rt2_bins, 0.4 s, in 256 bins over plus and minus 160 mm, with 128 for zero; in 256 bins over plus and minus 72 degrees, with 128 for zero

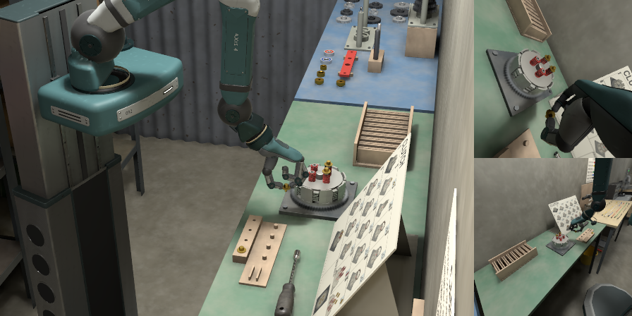R 426 184 90, 14 -16 -98, 75 67 0, 6, tips 18 32 106, 18 61 108, 7 44 63. Base. Camera 1182 -1097 1041, -50 71 -50, 83 56 -2

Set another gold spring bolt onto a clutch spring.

0 137 191 146 128 128 142 255 129 128 129 129 127 127 128 129 128 128 128 128
